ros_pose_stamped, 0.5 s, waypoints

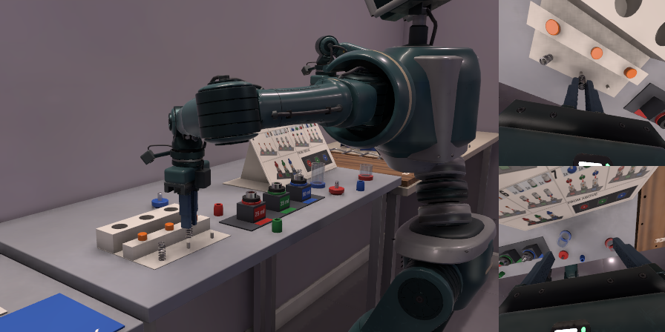R 419 -317 217, 0 0 -100, -1 -100 0, 110. L 353 368 63, 0 0 -100, 26 -97 0, 14. Base. Camera -346 1084 406, 59 -78 -22, -80 -60 0
right_pose: {position: {x: 0.4188, y: -0.3172, z: 0.2171}, orientation: {x: 1.000, y: -0.004, z: 0.001, w: 0.001}}
right_gripper: {position: 0.1100}
left_pose: {position: {x: 0.3526, y: 0.3681, z: 0.0625}, orientation: {x: -0.992, y: -0.130, z: 0.000, w: 0.001}}
left_gripper: {position: 0.0137}
base: {forward: 0.0000, left: 0.0000, turn_left: 0.000}

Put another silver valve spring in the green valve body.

right_pose: {position: {x: 0.4189, y: -0.3174, z: 0.2170}, orientation: {x: 1.000, y: -0.004, z: 0.001, w: 0.001}}
left_pose: {position: {x: 0.3554, y: 0.2620, z: 0.1094}, orientation: {x: -0.992, y: -0.129, z: 0.000, w: 0.001}}
left_gripper: {position: 0.0000}
base: {forward: 0.0002, left: 0.0001, turn_left: 0.000}
